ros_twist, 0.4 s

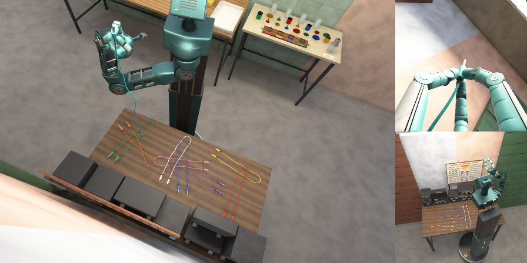R 309 -185 951, 58 26 77, -23 -86 46, 8, tips 0 -13 151, 9 5 151, -12 7 152. Base. Camera 804 85 1374, -48 3 -88, -14 98 11

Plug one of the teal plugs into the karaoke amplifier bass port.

twist: {linear: {x: 0.000, y: 0.000, z: 0.000}, angular: {x: 0.00, y: 0.00, z: 0.00}}
gripper: {position: 0.000}
thumb: {thumb_x: 0.000, thumb_y: 0.000, thumb_z: 0.000}
index: {index_x: 0.000, index_y: 0.000, index_z: 0.000}
middle: {middle_x: 0.000, middle_y: 0.000, middle_z: 0.000}
cmd_vel: {linear: {x: 0.000, y: 0.000}, angular: {z: 0.000}}
